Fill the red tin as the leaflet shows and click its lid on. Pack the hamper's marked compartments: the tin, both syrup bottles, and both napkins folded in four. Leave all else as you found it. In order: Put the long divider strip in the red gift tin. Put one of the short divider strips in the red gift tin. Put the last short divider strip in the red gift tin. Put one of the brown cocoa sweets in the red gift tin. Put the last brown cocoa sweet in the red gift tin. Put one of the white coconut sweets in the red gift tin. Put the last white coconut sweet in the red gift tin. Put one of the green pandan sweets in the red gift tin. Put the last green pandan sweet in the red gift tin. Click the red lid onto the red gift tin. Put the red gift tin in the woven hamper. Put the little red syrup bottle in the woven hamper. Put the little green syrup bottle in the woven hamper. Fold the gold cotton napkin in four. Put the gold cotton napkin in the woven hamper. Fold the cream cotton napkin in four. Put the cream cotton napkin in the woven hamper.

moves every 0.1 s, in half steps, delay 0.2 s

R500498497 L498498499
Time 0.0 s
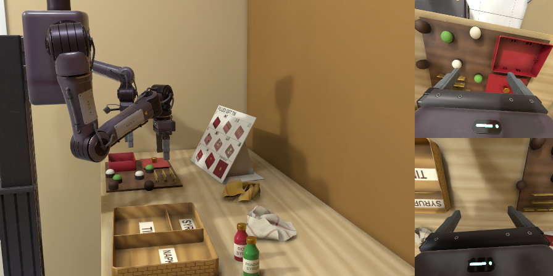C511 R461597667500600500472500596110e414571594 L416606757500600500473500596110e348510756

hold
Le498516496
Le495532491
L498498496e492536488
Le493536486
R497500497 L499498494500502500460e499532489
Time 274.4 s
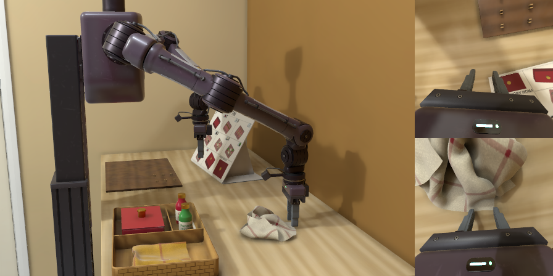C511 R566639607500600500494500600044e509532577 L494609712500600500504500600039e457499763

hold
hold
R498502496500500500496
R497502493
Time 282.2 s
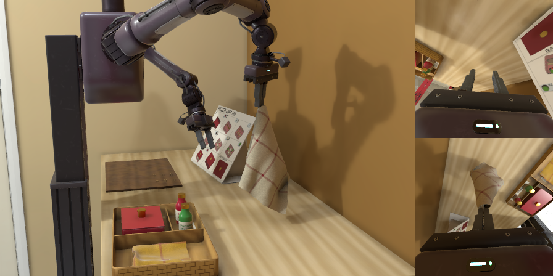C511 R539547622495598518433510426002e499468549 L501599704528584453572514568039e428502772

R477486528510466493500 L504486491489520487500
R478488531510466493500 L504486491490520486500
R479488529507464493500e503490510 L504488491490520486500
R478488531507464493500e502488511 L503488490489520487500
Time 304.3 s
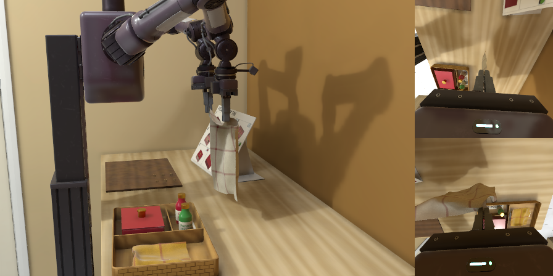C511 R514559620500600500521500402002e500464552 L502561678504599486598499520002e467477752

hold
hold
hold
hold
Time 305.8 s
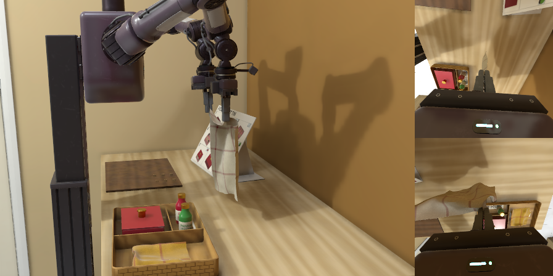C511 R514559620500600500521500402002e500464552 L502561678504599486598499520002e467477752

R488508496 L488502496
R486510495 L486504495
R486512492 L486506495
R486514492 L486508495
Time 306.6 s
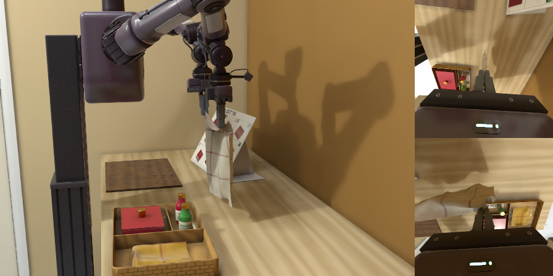C511 R510565618500600500520500402002e501468550 L497564676504599486598499520002e468479752

R496534495 L496524495
R499542494 L500530493
R502544494e513520509 L501534491
R506542495e512516511 L506534495
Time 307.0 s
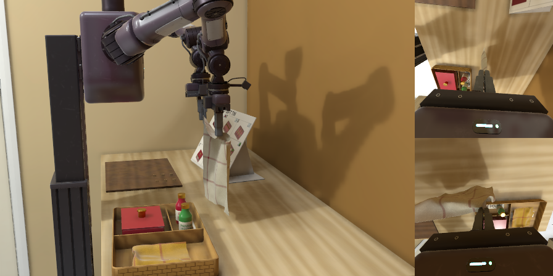C511 R509572617500600500521500402002e503472551 L497569675504599486598499520002e470482751

R517536497 L516532499
R541532505 L536530504
R562528510e520534517 L560528509e517510483
R574522514e520534520 L572526512e520506480
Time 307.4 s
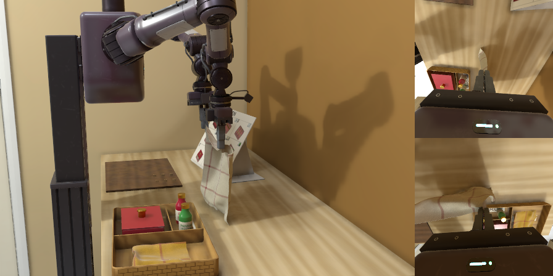C511 R512581616500600500521500402002e506476553 L500576674503599486598499520002e473486749

R577520513e520520527 L575522512e521508478
R575518512 L572522512e523512475
R571518511 L570524513e523516475
R568524512 L564532514500500500500e524522473
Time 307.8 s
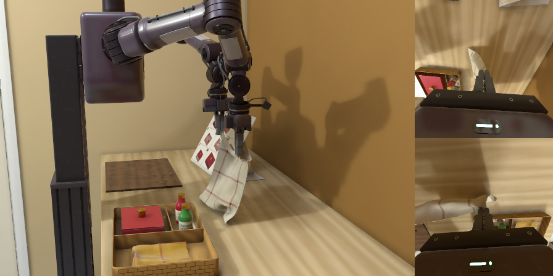C511 R527586619499600500520500402002e509480557 L514581676503599486598500520002e476487745

R564532514 L562540513e526520467
R557536514 L555546512
R546536511 L548544512
R537536510 L540542509
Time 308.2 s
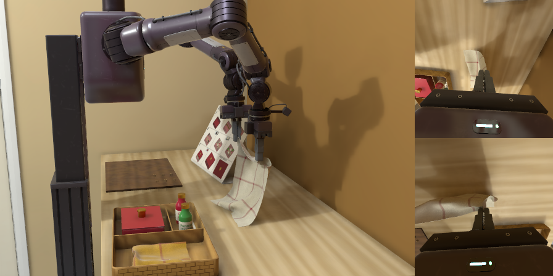C511 R544593622499600500521500402002e514485567 L531590680503599486598500520002e483492738

R530534507 L531540508
R521530505 L521538505
R512528504e507534515 L514534505
R504524501e504534508 L509528504
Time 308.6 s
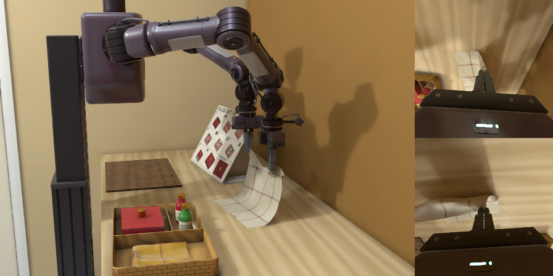C511 R552601623499600500521500402002e516490572 L539599681503599486598500520002e485496734

R503520500e503520512 L504524501
R502516501e503514517 L502520501
R500514500e501512516 L502516501
R497512500e502512511 L499514502
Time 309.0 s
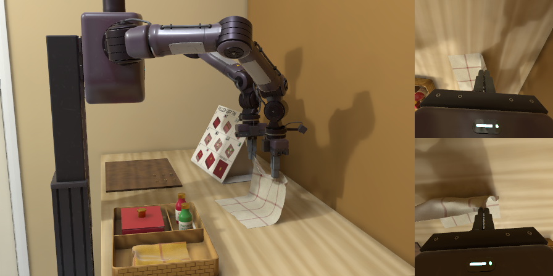C511 R554606624500600500521500402002e516495574 L542606682503599487598500520002e487500731

R497510500e504514508 L497512500
R499506502 L497510500
R498506499 L498508499
R497504500 L499506502
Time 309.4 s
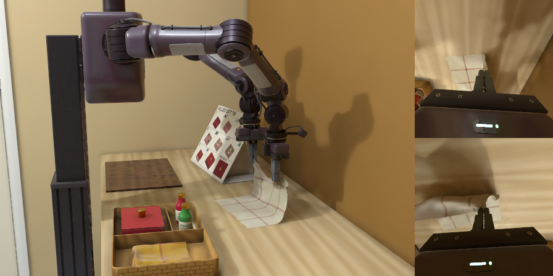C511 R554609624500600500521500402002e517497575 L542609682503599486598500520002e487502730

R497504500 L499504502
L497502500
hold
hold
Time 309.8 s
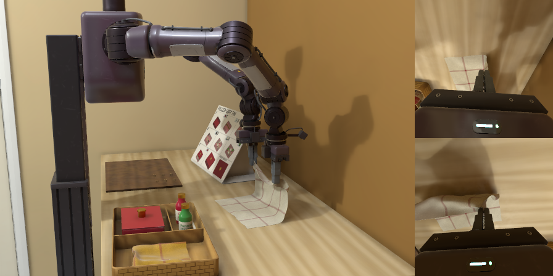C511 R555611624500600500521500402002e517498575 L543611682503599486598500520002e487504729

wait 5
R496498499 L496498499
R494498498500498500500 L494498498500500497500
R494498498 L492500497501498496500
R492500497 L491500496502498497500
R489500495500498500500 L487500493503498495500
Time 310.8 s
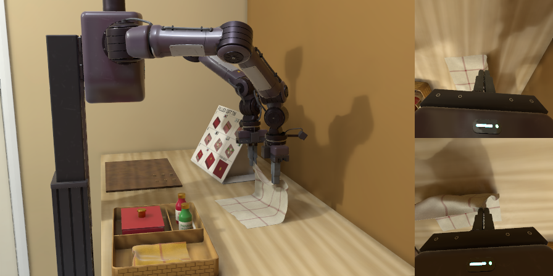C511 R554611624500600500521500402002e517498575 L542611682504599486598499520002e487504729

R486500492 L486500492503498495500
R484502491500498500500 L480502490505498493500
R480504490500496500500 L475506490504496491500
R473508486498496499500 L469510485507496487500
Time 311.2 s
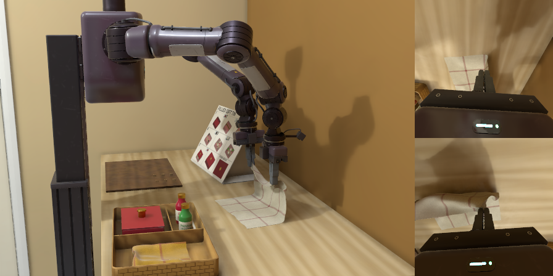C511 R553611623500600500522500402002e516498573 L540612681507599489598495522002e487504731

R467512484498494499500 L461512482507496487500
R464518482500494500500 L455518480508494486500
R461524479500494500500 L455524480509494484500e503512492
R462530480500494500500e490528473 L455528480509494484500
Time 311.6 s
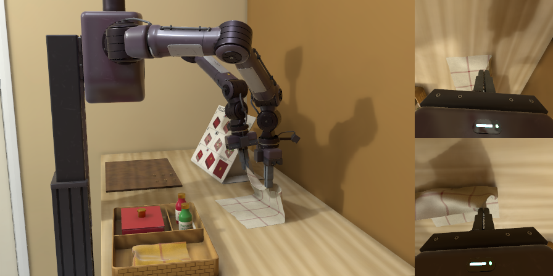C511 R547614620500600499525499403002e516498570 L534614678516599493596486524002e486505732

R463532483500494500500e490542473 L460530481509494484500
R466532486500496500500e489542477 L462530485508494486500
R471528489500496500500 L468526490507494487500
R474524491 L473524490504496491500
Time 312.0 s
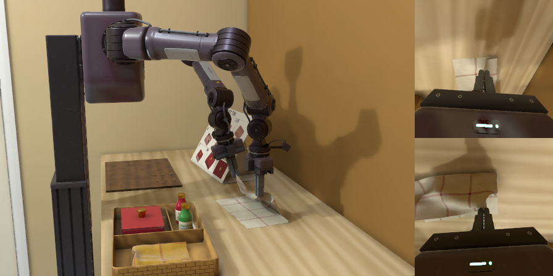C511 R538621616500600500530500405002e513506562 L524621673529596502592472528002e487510729

R477520494500498500500 L477520494503498492500
R481516496500498500500 L482516497502498494500
R485512497 L485512497501498496500
R490508497500498500500 L490508497
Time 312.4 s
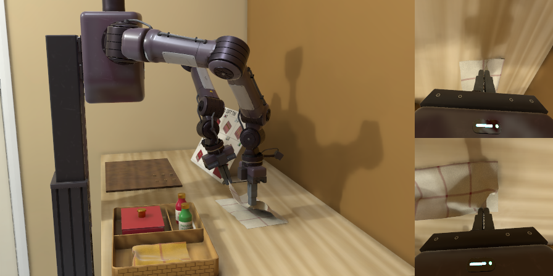C511 R534626614500600500532500405002e512508561 L519626671535594505589465529002e487514727

R491506499 L491506499501500498500
R491504499 L493506500502498497500
R494502498
R496500499 L496500499
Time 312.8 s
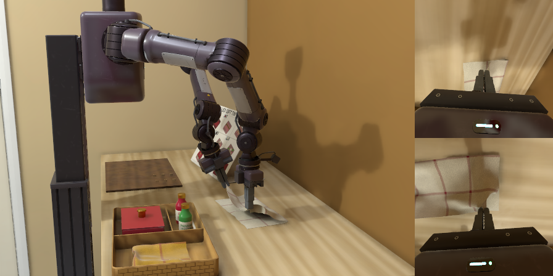C511 R532628613500600500533500406002e512509561 L517628670536593506588463529002e487516726

hold
hold
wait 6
R497500500 L497502500
R493504500 L494504501
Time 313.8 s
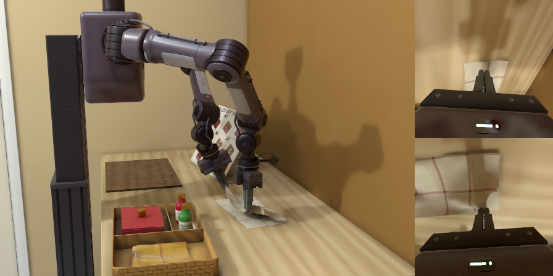C511 R531629613500600500533500406002e512509561 L516629670537592507588462530002e487517725

R491508499 L491508499
R490512497e497514498 L490512497
R488516496e493522495 L488516496
R486518495e493522495 L487518498
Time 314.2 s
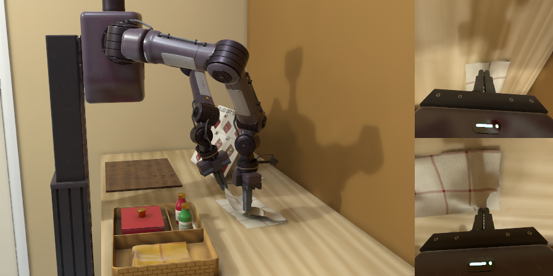C511 R530631612500600500533500406002e511511560 L515631670537592507588462530002e487519724

R488518496e496518499 L487518498
R488520496 L488518499
R490518500 L491516499
R492518501 L493514500e494516501
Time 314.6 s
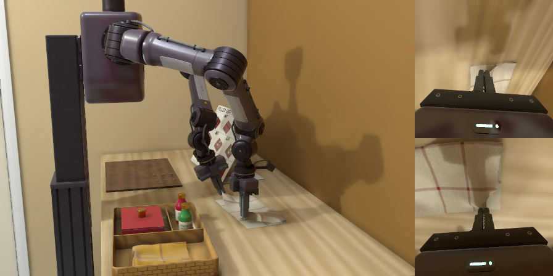C511 R528635611500600500533500406002e510514559 L513634669537592507588462530002e486521723

R493516500 L496510499e491518506
R496512499 L497506500e490516507
R497508500 L497504500
R496506499
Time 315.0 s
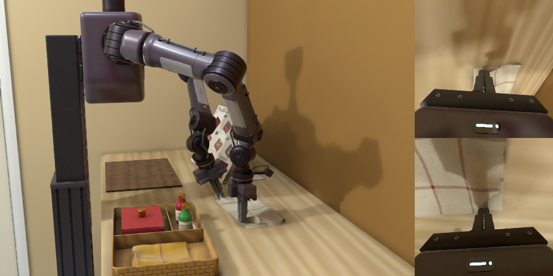C511 R527639611499600500533500406002e510517560 L512637669537593507588462530002e485524723

L497500500
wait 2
R497500500500500500508 L497498500500500500510
R497500500500500500516 L497498500500500500514
R498500499 L496496499
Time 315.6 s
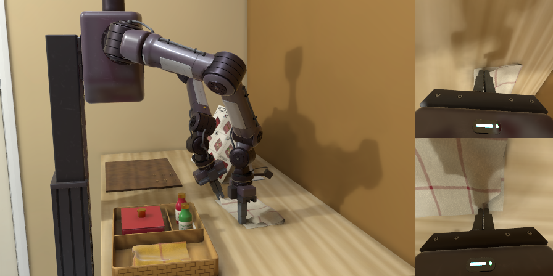C511 R527640611500600500533500406002e510518560 L512638669537592507588462530002e484525724

R499500494500500500525 L496496499500500500517
R501500491 L494494498
R501500491500500500521 L491494499
R501500491 L491496499
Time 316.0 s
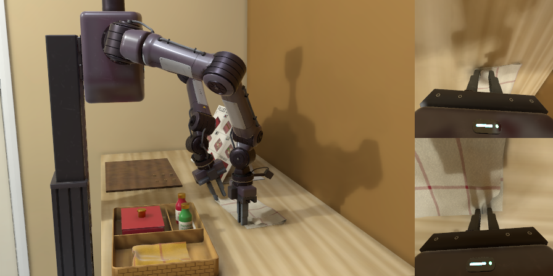C511 R527640610500600500533500406022e510518560 L511637669537593507588462530022e484525724

R501500491498500499508 L493498500
R503500490 L491498499
R501500491 L491496499
R503500490500500500500 L492494497
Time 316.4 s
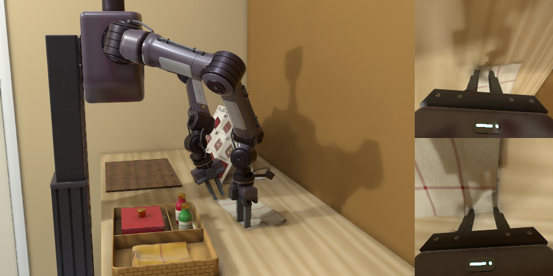C511 R527640608500600500533500406044e509517559 L510637668537592507588462530022e484525724

R501500491 L492494497
R502500494 L491492499
L493492500
R500500497 L496494499
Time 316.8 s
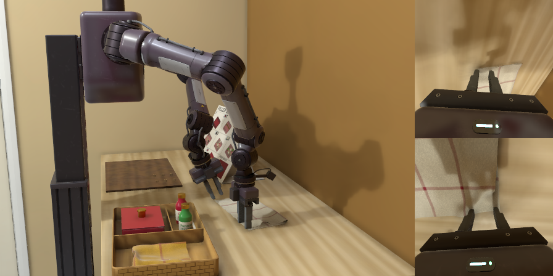C511 R528640607500600500533500406044e509517558 L508636667537593507588462530022e484525724

hold
hold
hold
R500484500500500500503 L492484501500500500508
R499468502500500500508 L483466503
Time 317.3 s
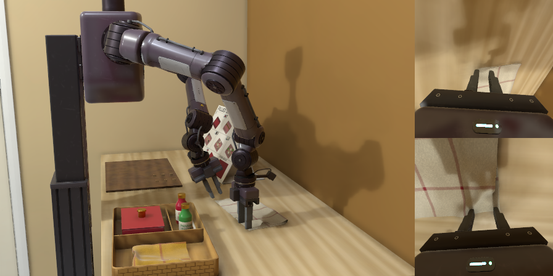C511 R528640606500600500533500406044e509517557 L508635667537592507588462530022e484525724

R502454514 L477446505e502476521
R503448527 L471436513500500500523e500470527
R507456545 L466438530498496506500e491468540
R509470560 L465446546495490514500e480466555
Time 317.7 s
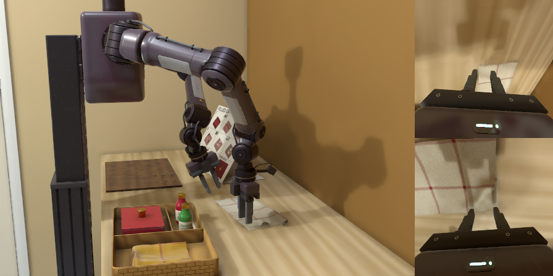C511 R529633608500600500533500406052e509512556 L504626668537593507588462530037e484521729

R511480567 L465454556494490518500e473462562
R510484569500500500504 L465458559494490518500
R508488567 L465458559494490518500
R507494566 L465458559494490518500
